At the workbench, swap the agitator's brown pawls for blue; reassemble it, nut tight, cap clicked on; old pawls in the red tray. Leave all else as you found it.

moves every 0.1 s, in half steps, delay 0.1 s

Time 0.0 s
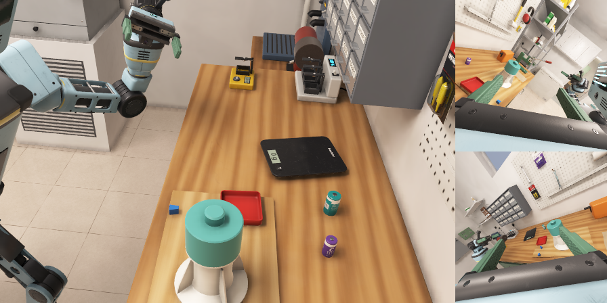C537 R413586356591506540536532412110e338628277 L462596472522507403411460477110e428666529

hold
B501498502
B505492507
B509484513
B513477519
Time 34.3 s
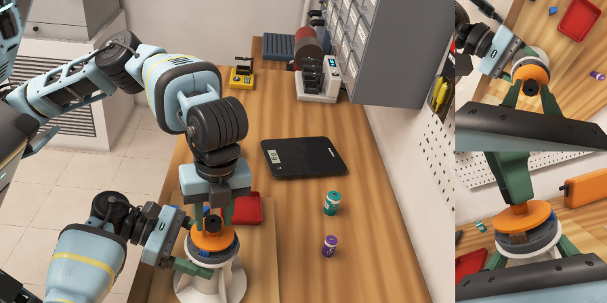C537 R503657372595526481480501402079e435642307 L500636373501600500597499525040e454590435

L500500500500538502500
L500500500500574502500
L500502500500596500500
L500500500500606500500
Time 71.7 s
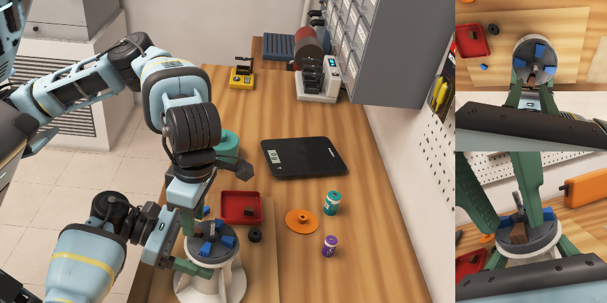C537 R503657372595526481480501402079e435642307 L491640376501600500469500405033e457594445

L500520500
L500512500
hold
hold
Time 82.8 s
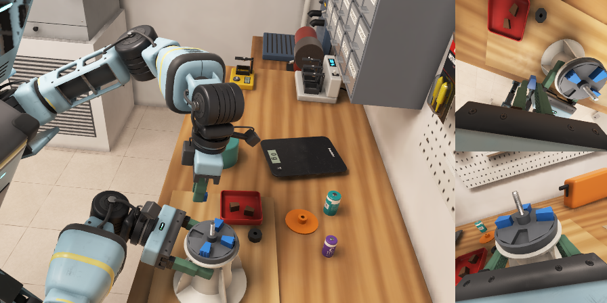C537 R503657372595526481480501402079e435642307 L491640396485599499505500400016e457597462

L492458416500544512500
L493486426502536510500
L496516442501528508500
L498532468501516504500
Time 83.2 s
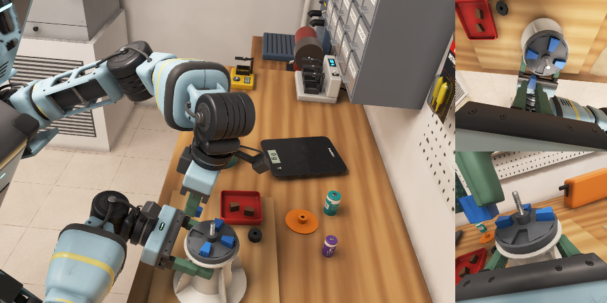C537 R503657372595526481480501402079e435642307 L490634379477597506474500403016e458596439

L500534490500506500500
L500520500
hold
hold
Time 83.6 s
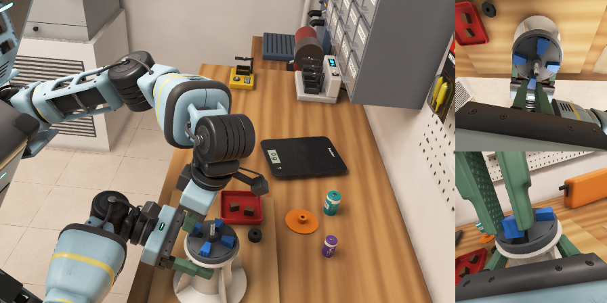C537 R503657372595526481480501402079e435642307 L489639377476597508469500405016e459599434

L502506500498500502500
L504510501
L504512501
L502510500
L502508500499500496500
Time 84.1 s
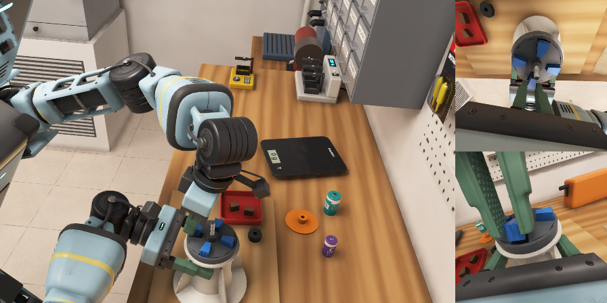C537 R503657372595526481480501402079e435642307 L490641377475597507469499405016e460601434

L504504499499500494500
L504502499497500494500
L504502499497500492500
L502504500495500485500
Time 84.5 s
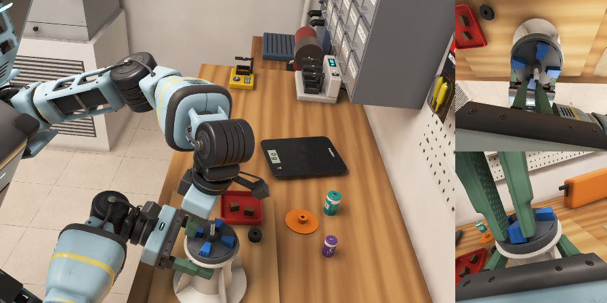C537 R503657372595526481480501402079e435642307 L491642376478597506469499405016e460601436

L498506500492500477500
L498506500492500475500e493478544
L498506500492500477500
L498504500494500487500
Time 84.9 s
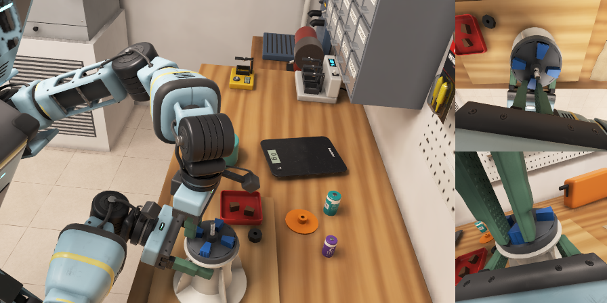C537 R503657372595526481480501402079e435642307 L491643376491600502469499405016e459597443

L500502500
L500500500500500500500
hold
hold
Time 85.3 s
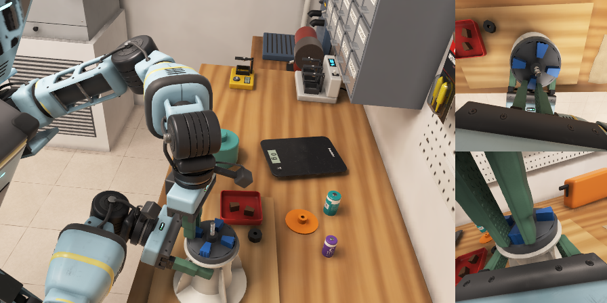C537 R503657372595526481480501402079e435642307 L491644376500600498469498405016e458596447

L500500500500500500514
hold
hold
hold
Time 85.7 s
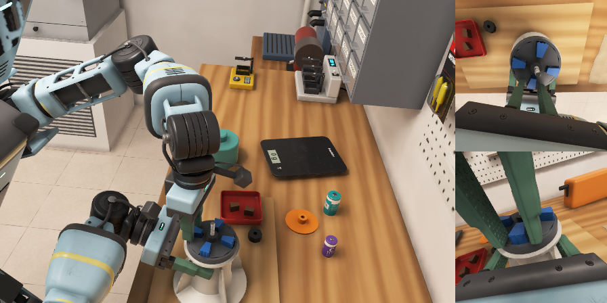C537 R503657372595526481480501402079e435642307 L490644376500600499469499405030e458596447

L502496500
L502476500
L505456505499500496503
L523448526498498488500
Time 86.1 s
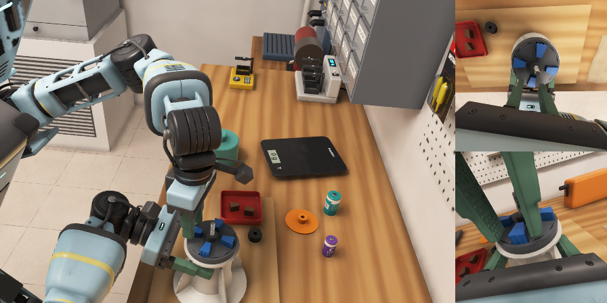C537 R503657372595526481480501402079e435642307 L491640376500600498469499405032e458595446

L545454551495496481500
L561482569492494477500
L568516576493494473505
L572536575493494471500
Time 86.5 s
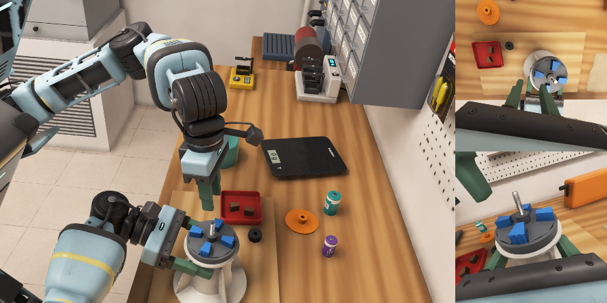C537 R503657372595526481480501402079e435642307 L501634388515599495472499404038e456592455

L573544571493494469503e491524577
L573550569492494467500e490526571
L570552565492494467500
L571556561492492467500
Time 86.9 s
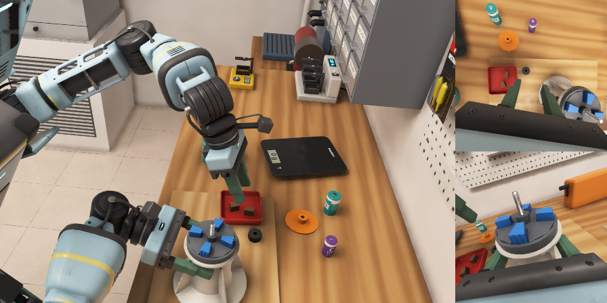C537 R503657372595526481480501402079e435642307 L517644404539592491477500403041e455598472

L573558558492492467500
L572560552495494468500
L573562546495494470500
L573564536495494472500
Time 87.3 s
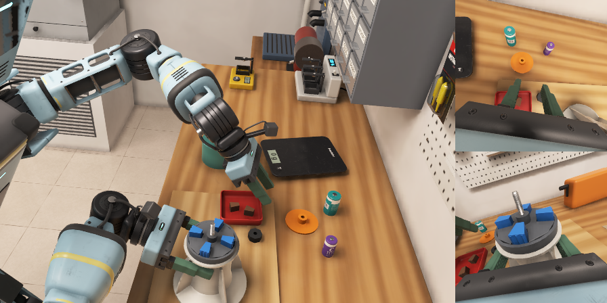C537 R503657372595526481480501402079e435642307 L533657416560579489482500402041e454607482

L570564526496496476500e513540496
L557552510497498484500e514528485
L541536501499498492500
L522518498
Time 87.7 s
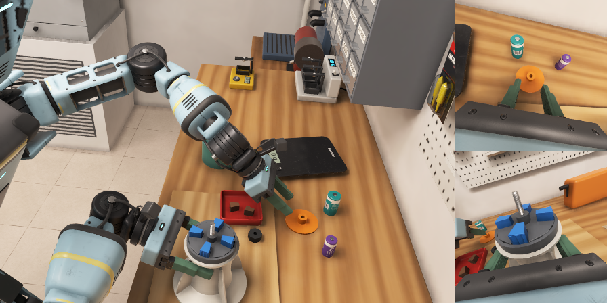C537 R503657372595526481480501402079e435642307 L547669421571569489484500401041e456615482

hold
hold
hold
L511512496
L523524494
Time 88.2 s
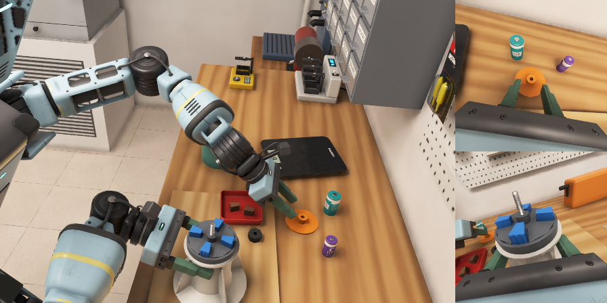C537 R503657372595526481480501402079e435642307 L549670421572569489485500401041e457617481

L526526496
L522520496
L518518497
L516514497
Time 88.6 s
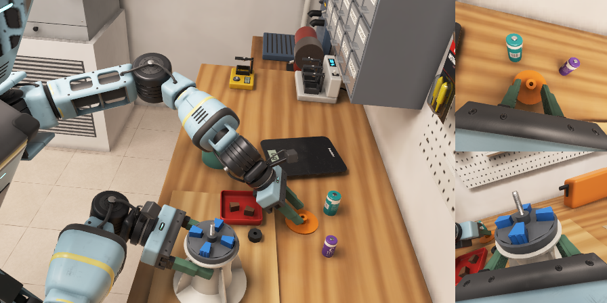C537 R503657372595526481480501402079e435642307 L554675420572569489485500401041e459620477

L510508498
hold
hold
L500500500500500500460
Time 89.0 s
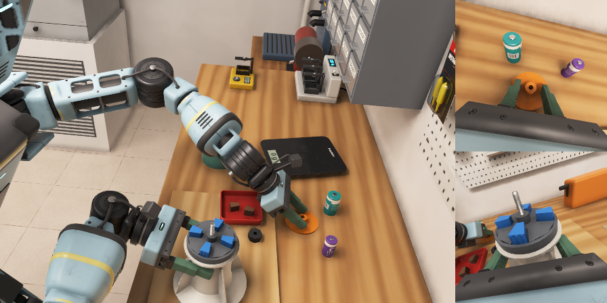C537 R503657372595526481480501402079e435642307 L556677419572569489485500401041e460622475

hold
hold
hold
hold
